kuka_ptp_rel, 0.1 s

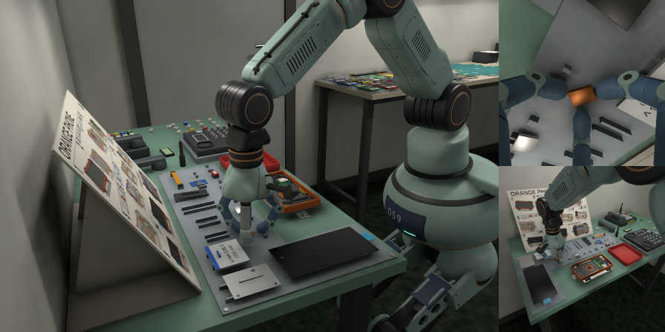R joints -12 28 86 -4 55 11, 527 112 5, 0 -1 -100, 100 5 0, 31, tips 0 -23 133, 20 12 133, -20 12 133. Torso joints 119. Base. Camera 739 673 394, -34 -86 -38, -92 38 -4

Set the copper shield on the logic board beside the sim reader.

PTP_REL {A1 0.00, A2 0.01, A3 0.06, A4 0.00, A5 -0.07, A6 0.00}
GRIP(31.5)
